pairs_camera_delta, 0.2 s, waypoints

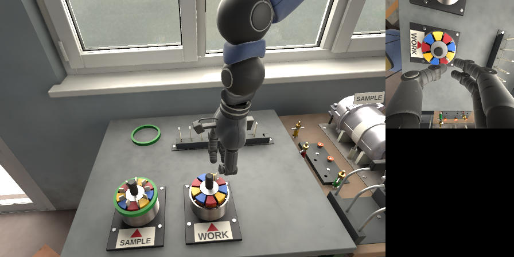R 74 89 595, -6 71 70, -16 -70 70, 11, tips 0 -18 176, 15 17 178, -15 14 177. Base. Camera 593, -4 -77 -63

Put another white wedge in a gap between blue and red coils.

position x=+13 y=-22 z=+9 rotation rx=-1.1 ry=+9.7 rz=+8.0 grip=+3 thumb thumb_x=+0 thumb_y=-2 thumb_z=+0 middle middle_x=+0 middle_y=+2 middle_z=+1
